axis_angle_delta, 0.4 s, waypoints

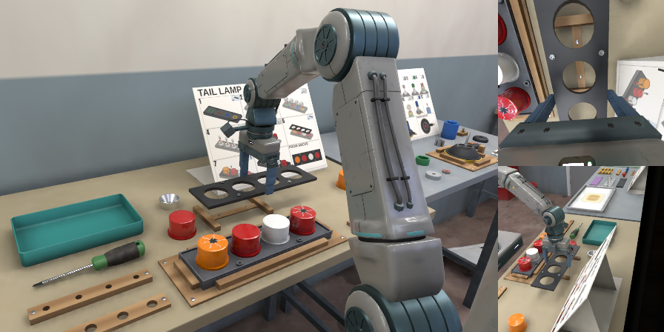R 573 -148 936, 0 0 -100, 100 -1 0, 100. Base. Camera -117 388 1351, 74 -55 -40, -57 -82 6

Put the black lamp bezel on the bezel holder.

position: 0.1 0.0 -4.1; rotation: -0.46 -0.89 0.05 0.3; gripper: 8.9
base: 0.0 0.0 0.0
